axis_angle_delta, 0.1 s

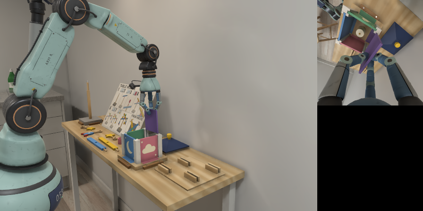R 402 214 206, 3 -8 -100, 87 49 -1, 0, tips 0 -12 146, 5 4 146, -5 4 146. Base. Camera 335 -856 462, 9 97 -21, 100 -10 -2

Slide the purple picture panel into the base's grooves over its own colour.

position: 0.0 0.0 -0.5; rotation: 0.76 0.65 0.00 0.8; gripper: 3.4; thumb: 0.0 2.8 -1.8; index: -3.0 -1.9 -3.0; middle: 3.1 -1.9 -2.9
base: 0.0 0.0 0.0
